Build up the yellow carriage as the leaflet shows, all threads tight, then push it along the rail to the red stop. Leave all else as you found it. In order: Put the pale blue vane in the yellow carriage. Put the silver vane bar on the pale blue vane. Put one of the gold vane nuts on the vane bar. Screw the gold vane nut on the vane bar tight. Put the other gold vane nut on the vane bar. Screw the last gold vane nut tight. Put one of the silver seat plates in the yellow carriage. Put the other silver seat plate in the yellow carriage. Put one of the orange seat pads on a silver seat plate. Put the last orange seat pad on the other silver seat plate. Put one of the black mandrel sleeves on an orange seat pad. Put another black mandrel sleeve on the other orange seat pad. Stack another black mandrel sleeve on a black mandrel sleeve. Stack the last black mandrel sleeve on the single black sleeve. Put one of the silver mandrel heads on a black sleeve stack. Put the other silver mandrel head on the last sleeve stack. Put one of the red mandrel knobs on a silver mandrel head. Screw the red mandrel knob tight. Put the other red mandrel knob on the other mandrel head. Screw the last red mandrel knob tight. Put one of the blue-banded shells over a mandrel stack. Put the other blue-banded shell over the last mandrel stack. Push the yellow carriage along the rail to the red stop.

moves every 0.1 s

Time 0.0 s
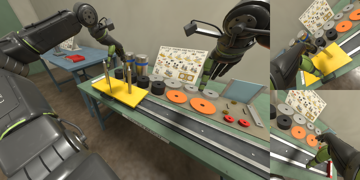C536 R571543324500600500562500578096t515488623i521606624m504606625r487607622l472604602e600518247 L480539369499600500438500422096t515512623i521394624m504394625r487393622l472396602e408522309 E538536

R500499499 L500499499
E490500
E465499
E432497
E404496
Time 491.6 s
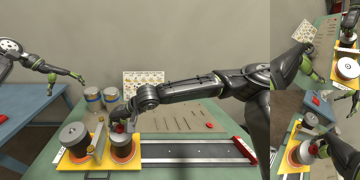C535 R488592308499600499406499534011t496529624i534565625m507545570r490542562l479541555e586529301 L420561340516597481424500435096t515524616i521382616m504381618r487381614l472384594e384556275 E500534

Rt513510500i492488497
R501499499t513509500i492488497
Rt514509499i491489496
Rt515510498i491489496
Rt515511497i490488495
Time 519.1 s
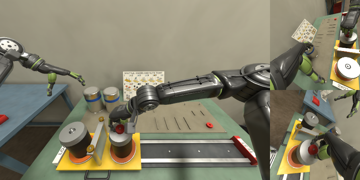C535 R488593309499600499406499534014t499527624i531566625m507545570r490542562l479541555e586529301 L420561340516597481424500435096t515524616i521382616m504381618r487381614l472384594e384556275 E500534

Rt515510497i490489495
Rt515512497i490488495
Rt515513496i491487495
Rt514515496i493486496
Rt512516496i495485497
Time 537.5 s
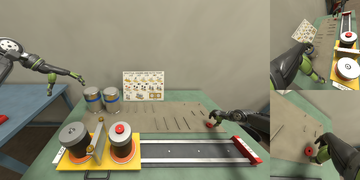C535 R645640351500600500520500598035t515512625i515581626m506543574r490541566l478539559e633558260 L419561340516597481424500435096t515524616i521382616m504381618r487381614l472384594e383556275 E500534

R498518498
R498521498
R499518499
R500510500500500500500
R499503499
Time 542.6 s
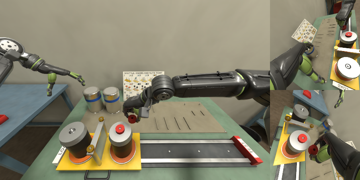C535 R499586317500600500411500545023t515520624i515571625m506545563r490543556l478542550e597529295 L420561340516597481424500435096t515524616i521382616m504381618r487381614l472384594e384556275 E500534

R461483489500490500500e465489513
R469486491500492501500e472494510
R477489493500494501500
R487493495500496501500
R496497498
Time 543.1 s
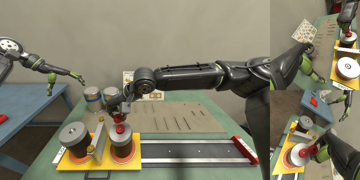C535 R485581314500600499406501534023t515520624i515571625m506545563r490543556l478542550e584525300 L420561340516597481424500435096t515524616i521382616m504381618r487381614l472384594e384556275 E500534

R500499499
hold
hold
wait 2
R503499499t500515497i502486497
hold
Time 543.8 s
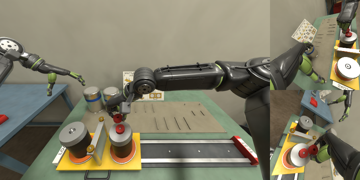C535 R485581314500600499406500534023t515520624i515571625m506545563r490543556l478542550e584525300 L420561340516597481424500435096t515524616i521382616m504381618r487381614l472384594e384556275 E500534

hold
hold
hold
B499506500
B498516500
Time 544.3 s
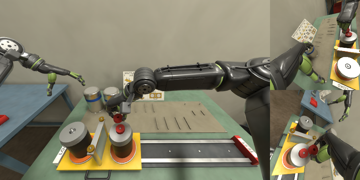C535 R485581314499600499406500534023t514520624i516571625m506545563r490543556l478542550e583525300 L419560340515597481424500435096t515524616i521382616m504381618r487381614l472384594e383556275 E500534

B497527500
B496537500
B495545500
B495550501
B494552501
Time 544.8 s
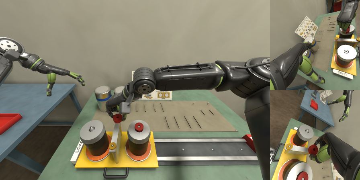C535 R485581314500600499406500534023t514520624i516571625m506545563r490543556l478542550e587525301 L419561340516597481424500435096t515524616i521382616m504381618r487381614l472384594e387556276 E500534

B494553500
Rt502516497 B495550500
B495545500
B495539500
B497530500
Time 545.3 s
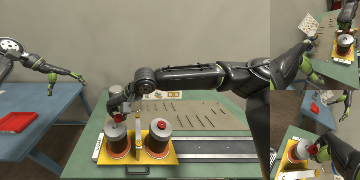C535 R486581314500600499406500534023t515520624i516571625m506545563r490543556l478542550e587525300 L420561340516597481424500435096t515524616i521382616m504381618r487381614l472384594e387556276 E500534

B498519501
B499508500
hold
hold
hold
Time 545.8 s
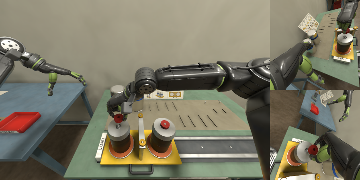C535 R486581314500600499406500534023t515520624i516571625m506545563r490543556l478542550e584526300 L420560340515597481424500436096t515524616i521382616m504381618r487381614l472384594e383556276 E500534

hold
hold
hold
hold
hold
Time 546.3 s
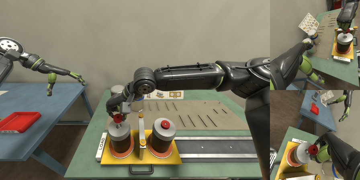C535 R485581314500600499406500534023t515520624i516571625m506545563r490543556l478542550e584525300 L420561340516597481424500435096t515524616i521382616m504381618r487381614l472384594e384556275 E500534

hold
hold
R500501499
R500503499
R501505498
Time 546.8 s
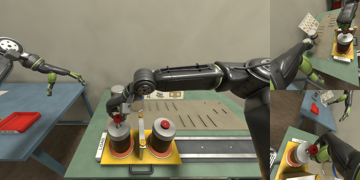C535 R485582314500600499406500534023t515520624i516571625m506545563r490543556l478542550e584526300 L420561340516597481424500435096t515524616i521382616m504381618r487381614l472384594e384556275 E500534

R501505498501500500500
R501505499
R500505499
R500504498
R501504499
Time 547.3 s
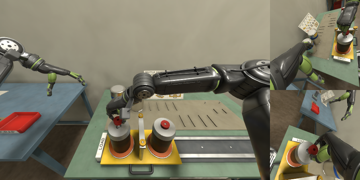C535 R485585314500600500406500534023t515520624i516571625m506545563r490543556l478542550e583527301 L420561340516597481424500435096t515524616i521382616m504381618r487381614l472384594e384556275 E500534

R501504499
R501504499500500499500
R501505499
R501505499
R501505499501500500500
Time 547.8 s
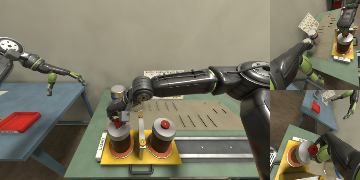C535 R485588314501600500406501534023t515520624i516571625m506545563r490543556l478542550e583528302 L420561340516597481424500435096t515524616i521382616m504381618r487381614l472384594e384556275 E500534

R501504499
R501505498
R501505499
R501505499
R501504499
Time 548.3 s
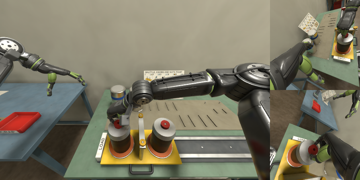C535 R485591314501600501406501534023t515521624i516572626m506545563r490543556l478542550e582529302 L420561340516597481424500435096t515524616i521382616m504381618r487381614l472384594e384556275 E500534

R501503499
R502502499
R501499499
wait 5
R502499499t501509498i501491498m500500501r500500501l500500501
Rt500497500i500503500m500500502r500499502
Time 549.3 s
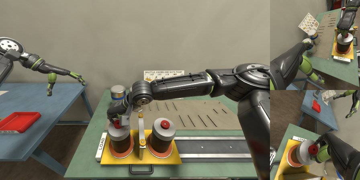C535 R485592314501600501406501534023t515521624i516572626m506545563r490543556l478542551e582530303 L420561340516597481424500435096t515524616i521382616m504381618r487381614l472384594e384556275 E500534

Rt498495500i501504500m500500503l500499502
Rt492497500i508503500r500499502l501499502
Rt485502500i515498500m500500502r500500502l501499502
Rt482507500i518493500m500500502r500500502
Rt486509500i513491500r500500502l500500501
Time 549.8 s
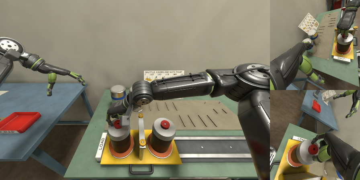C535 R485592314501600501406501534023t498521625i533571626m506545567r490542559l478540554e582530303 L420561340516597481424500435096t515524616i521382616m504381618r487381614l472384594e384556275 E500534

Rt496511500i504490499m500500502l500500501
Rt506514500i495487498
Rt512516499i491484496r500500501
Rt513510500i491487497l501500501
Rt514509500i492488497
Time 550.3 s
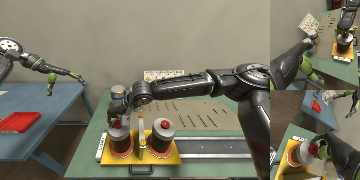C535 R485592314501600501406501534012t498528625i533565626m506545568r490541561l479540555e582530302 L420561340516597481424500435096t515524616i521382616m504381618r487381614l472384594e384556275 E500534

Rt514509499i491488496m500500501
Rt514510498i490488495
Rt515511497i490488495
Rt515513497i490487496r500500501
Rt514514496i491486496
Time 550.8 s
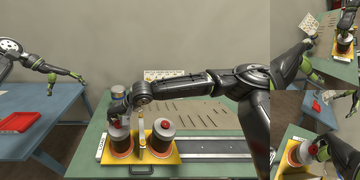C535 R485592314501600501406501534021t508522625i523570626m506545569r490541562l479540555e583530302 L420561340516597481424500435096t515524616i521382616m504381618r487381614l472384594e384556275 E500534

Rt513516496i493485496
Rt511517496i496484496
Rt504499500i496500500
Rt502496500i498503500
Rt501495500i499504500
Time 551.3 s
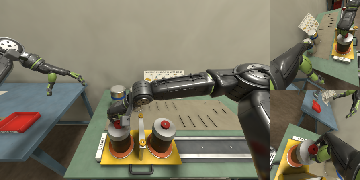C535 R485592314501600501406501534026t517519625i514574626m506545569r490541562l479540555e583530302 L420561340516597481424500435096t515524616i521382616m504381618r487381614l472384594e384556275 E500534

R501499499t495497500i504503500
Rt487500500i513499500
Rt480505500i519494500
Rt481509499i518491499
Rt491511499i509490499
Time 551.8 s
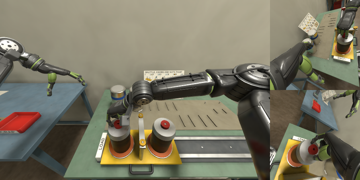C535 R485592314501600501406501534020t496522625i535569626m506545569r490541562l479540555e582530303 L420561340516597481424500435096t515524616i521382616m504381618r487381614l472384594e384556275 E500534

Rt502514500i498488498
Rt510516500i492485497
Rt513511500i491487497
Rt513510500
Rt514509499i492488496
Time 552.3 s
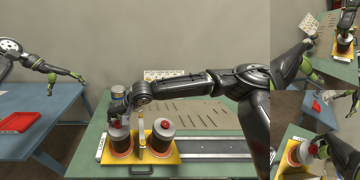C535 R485592314501600501406501534013t499527625i533566626m506545569r490541562l479540555e582530303 L420561340516597481424500435096t515524616i521382616m504381618r487381614l472384594e384556275 E500534

Rt514510499i491488496
Rt515511497i490488495
Rt515512497i489488495
Rt515513496i490487495
Rt514515496i491485496
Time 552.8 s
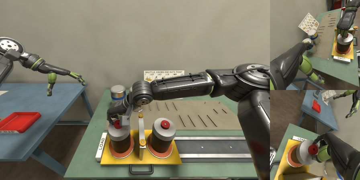C535 R485592314501600501406501534022t510521625i520571626m506545569r490541562l479540555e582530302 L420561340516597481424500435096t515524616i521382616m504381618r487381614l472384594e384556275 E500534

Rt512516496
Rt506500500i496500500
Rt503498500i499502500
Rt501495500i499504500
Rt498496500i501503500
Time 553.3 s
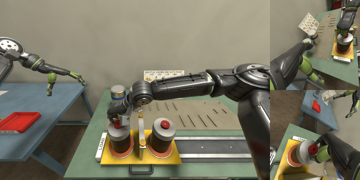C535 R485592314501600501406501534028t517518625i514575626m506545569r490541562l479540555e582530303 L420561340516597481424500435096t515524616i521382616m504381618r487381614l472384594e384556275 E500534

Rt490498500i509500500
Rt483504500i517496500
Rt480508500i519492500
Rt487510499i513491499
Rt498512500i503489499
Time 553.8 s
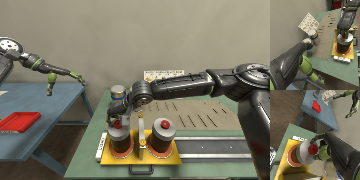C535 R485592314501600501406501534018t495524624i535568625m506545569r490541562l479540555e582530303 L420561340516597481424500435096t515524616i521382616m504381618r487381614l472384594e384556275 E500534

Rt507515500i494486498
Rt511516499i491484496
Rt513511500i492487497
Ri492488496
Rt514510499i491488496
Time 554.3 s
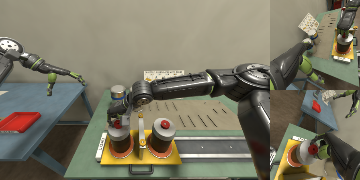C535 R485592314501600501406501534014t499527625i532565626m506545569r490541562l479540555e582530303 L420561340516597481424500435096t515524616i521382616m504381618r487381614l472384594e384556275 E500534

Rt515510498i490488496
Rt515511497i489488495
Rt516513496i490487495
Rt515515496i491486495
Rt513516496i493485496
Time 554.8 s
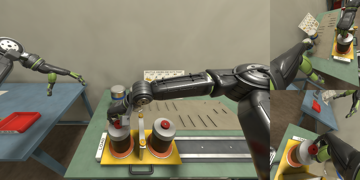C535 R485592314501600501406501534022t512521625i519571626m506545569r490541562l479540555e583530302 L420561340516597481424500435096t515524616i521382616m504381618r487381614l472384594e384556275 E500534

hold
Rt503499500i496501500
Rt501495500i499504500
Rt499495500
Rt494497500i506502500
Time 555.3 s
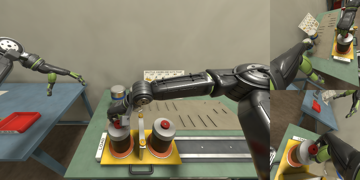C535 R485592314501600501406501534028t517517625i514575626m506545569r490541562l479540555e582530303 L420561340516597481424500435096t515524616i521382616m504381618r487381614l472384594e384556275 E500534

Rt485501500i514498500
Rt480506500i519494500
Rt482509499i516492500
Rt493511499i507490499
Rt504514500i497487498
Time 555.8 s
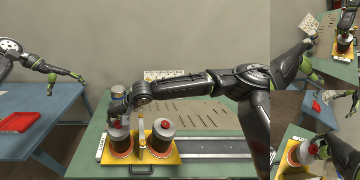C535 R485592314501600501406501534015t495526624i535566625m506545569r490541562l479540555e582530303 L420561340516597481424500435096t515524616i521382616m504381618r487381614l472384594e384556275 E500534

Rt511516499i492484496
Rt513511500i491487497
Rt513510500
Rt513509499i491488496
Rt514510499i491488496
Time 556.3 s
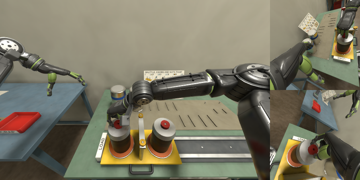C535 R485592314501600501406501534015t500526625i531566626m506545569r490541562l479540555e582530302 L420561340516597481424500435096t515524616i521382616m504381618r487381614l472384594e384556275 E500534

Rt515511497i490488495
Rt515512497i490487496
Rt515514496i491486495
Rt514515496i493485496
Ri495484496
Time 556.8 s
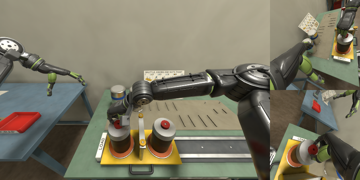C535 R485592314501600501406501534022t514521625i518571626m506545569r490541562l479540555e583530302 L420561340516597481424500435096t515524616i521382616m504381618r487381614l472384594e384556275 E500534

Rt505500500i496500500
R501499498t502497500i497503500
Rt501495500i499504500
Rt497496500i503503500
Rt489499500i511500500
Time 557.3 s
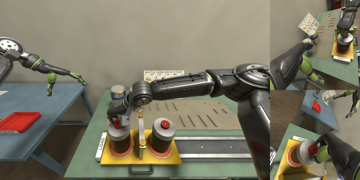C535 R485592314501600501406501534029t515516625i516576626m506545569r490541562l479540555e582530303 L420561340516597481424500435096t515524616i521382616m504381618r487381614l472384594e384556275 E500534

Rt481505500i518495500
Rt480509499i518492499
Rt488510499i511491499
Rt500513500i501488499
Rt509515500i493485498
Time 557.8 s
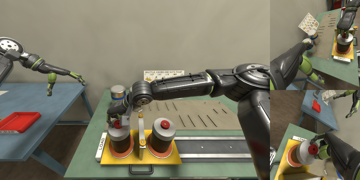C535 R485592314501600501406501534012t496528625i535565625m506545569r490541562l479540555e582530303 L420561340516597481424500435096t515524616i521382616m504381618r487381614l472384594e384556275 E500534

Rt512516499i491484496
Rt513510500i491488496
Rt513510499
Rt515509499i491489496
Rt515511498i490488496
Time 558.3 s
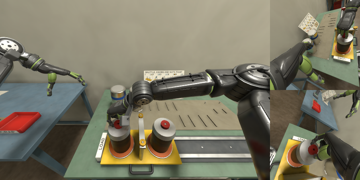C535 R485592314501600501406501534016t501525625i530567626m506545569r490541562l479540555e582530303 L420561340516597481424500435096t515524616i521382616m504381618r487381614l472384594e384556275 E500534

Rt516512497i490488495
Rt516513496i490487495
Rt515515496i492485495
Rt513516496i493484496
Rt510517496
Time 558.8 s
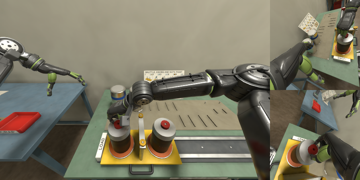C535 R485592314501600501406501534023t515521625i515572626m506545569r490541562l479540555e582530302 L420561340516597481424500435096t515524616i521382616m504381618r487381614l472384594e384556275 E500534

Rt504498500i497501500
Rt501495500i499504500
Rt498495500i501504500
Rt492498500i508502500
Rt484502500i516497500
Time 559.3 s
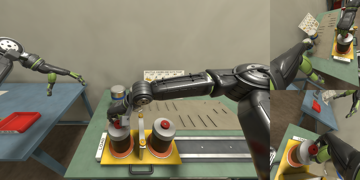C535 R485592314501600501406501534029t513516625i518576626m506545569r490541562l479540555e582530303 L420561340516597481424500435096t515524616i521382616m504381618r487381614l472384594e384556275 E500534

Rt480507500i520492500
Rt484510500i514491500
Rt495512500i505489499
Rt506515500i495486498
Rt511516499i491484496
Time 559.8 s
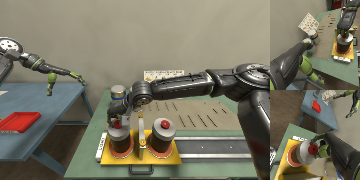C535 R485592314501600501406501534012t496528625i534564626m506545569r490541562l479540555e582530303 L420561340516597481424500435096t515524616i521382616m504381618r487381614l472384594e384556275 E500534

Rt514511500i492488497
Ri492488496
Rt514509499i491488496
Rt514510498i490488496
Rt515511497i489488495
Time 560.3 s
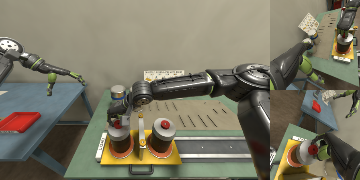C535 R485592314501600501406501534017t502524625i529567626m506545569r490541562l479540555e582530302 L420561340516597481424500435096t515524616i521382616m504381618r487381614l472384594e384556275 E500534

Rt516513496i490488495
Rt515514496i491486495
Rt513516496i493485496
Rt511517496
Rt504499500i496501500
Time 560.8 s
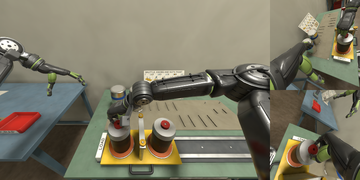C535 R485592314501600501406501534023t516521625i515572626m506545569r490541562l479540555e582530302 L420561340516597481424500435096t515524616i521382616m504381618r487381614l472384594e384556275 E500534

Rt502496500i498503500
Rt501495500i499504500
Rt495497500i504503500
Rt487500500i513499500
Rt480505500i519494500
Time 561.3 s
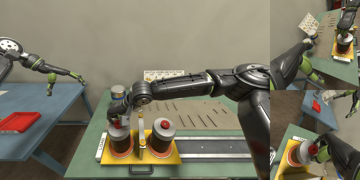C535 R485592314501600501406501534028t509517625i522575626m506545569r490541562l479540555e582530303 L420561340516597481424500435096t515524616i521382616m504381618r487381614l472384594e384556275 E500534

Rt481509499i518491499
Rt490511499i509490499
Rt502514500i498488499
Rt510516500i492485497
Rt514511501i491487497
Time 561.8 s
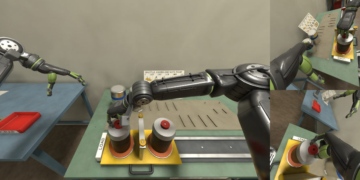C535 R485592314501600501406501534011t497528625i534564626m506545569r490541562l479540555e582530303 L420561340516597481424500435096t515524616i521382616m504381618r487381614l472384594e384556275 E500534

Rt513510500
Rt514509499i492488496
Rt514510499i491488496
Rt515511497i490488495
Rt516512497i490488495
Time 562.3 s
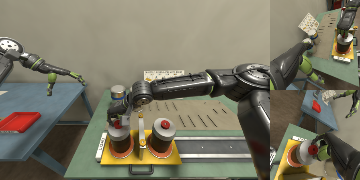C535 R485592314501600501406501534018t503524625i527568626m506545569r490541562l479540555e582530303 L420561340516597481424500435096t515524616i521382616m504381618r487381614l472384594e384556275 E500534

Rt516514496i490487495
Rt515515496i492485496
Rt513516496i494484496
Rt506500500i495500500
R501499498t503498500i497502500
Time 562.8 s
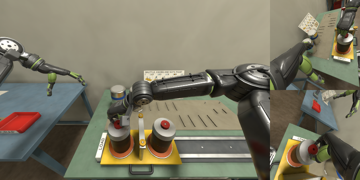C535 R485592314501600501406501534024t516520625i515573626m506545569r490541562l479540555e582530302 L420561340516597481424500435096t515524616i521382616m504381618r487381614l472384594e384556275 E500534

Rt501495500i498504500
Rt499496500i502503500
Rt490498500i509501500
Rt482504500i517496500
Rt479509500i519492500
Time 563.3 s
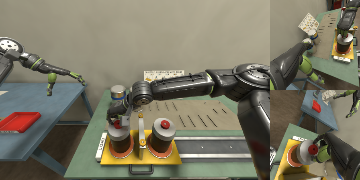C535 R485592314501600501406501534027t504518625i526574626m506545569r490541562l479540555e582530303 L420561340516597481424500435096t515524616i521382616m504381618r487381614l472384594e384556275 E500534

Rt486510499i513491499
Rt498512500i503489499
Rt508515499i494485497
Rt512516499i491484496
Rt514510500i492487497
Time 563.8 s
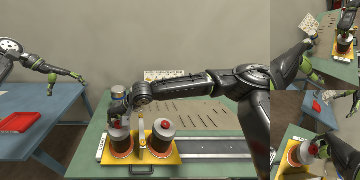C535 R485592314501600501406501534011t497528624i534564625m506545569r490541562l479540555e582530303 L420561340516597481424500435096t515524616i521382616m504381618r487381614l472384594e384556275 E500534

Ri492488497
Rt515510499i491488496
Rt515511498i490488496
Rt515512497i489488495
Rt515513496i489487495
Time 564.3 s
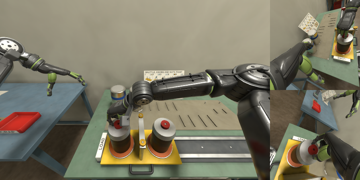C535 R485592314501600501406501534020t506522625i525570626m506545569r490541562l479540555e582530303 L420561340516597481424500435096t515524616i521382616m504381618r487381614l472384594e384556275 E500534

Rt514515496i491486495
Rt513516496i494484496
Ri497484496
Rt503499500i497501500
Rt501495500i498504500
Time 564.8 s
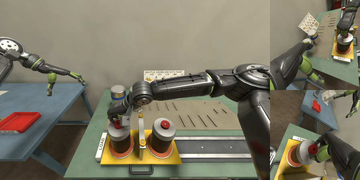C535 R485592314501600501406501534024t517520625i514573626m506545569r490541562l479540555e582530302 L420561340516597481424500435096t515524616i521382616m504381618r487381614l472384594e384556275 E500534

Rt499495500
Rt494497500i506502500
Rt485501500i514498500
Rt480506500i520494500
Rt482509499i517492500
